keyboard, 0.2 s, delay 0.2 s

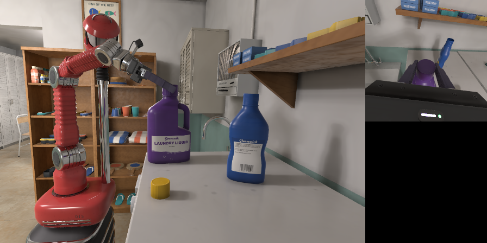R -35 -13 744, 88 47 -7, -8 0 -100, 56. Camera 1360, 0 14 99, 100 -3 0

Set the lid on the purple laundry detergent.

> a1 s2 e8 x10
